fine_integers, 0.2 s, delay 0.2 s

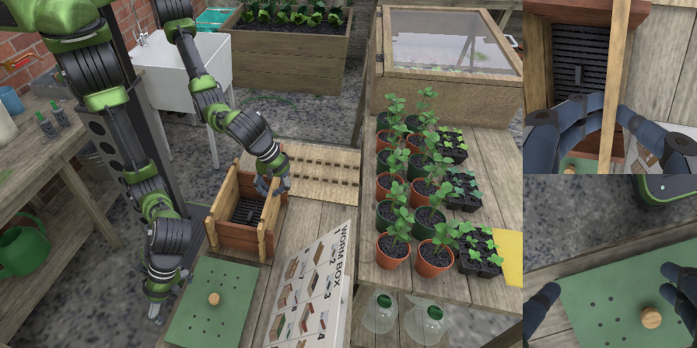R 359 -570 88, -9 9 -99, 19 98 7, 99, tips 0 -59 145, 12 58 147, -12 58 147. L 542 -248 188, -7 3 -100, 100 1 -7, 7, tips 0 12 145, 12 -11 147, -12 -12 146. Base. Camera 697 -822 864, -21 67 -71, 97 26 -4
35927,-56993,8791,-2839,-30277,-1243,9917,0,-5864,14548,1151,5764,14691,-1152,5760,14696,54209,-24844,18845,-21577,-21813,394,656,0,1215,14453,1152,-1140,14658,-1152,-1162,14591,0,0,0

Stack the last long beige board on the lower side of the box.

35936,-57000,8775,-2840,-30276,-1245,9920,0,-5890,14544,1151,5801,14686,-1152,5797,14690,54220,-24931,18290,-21575,-21809,392,0,0,-201,13828,1151,140,14153,-1151,-85,14117,11,17,3
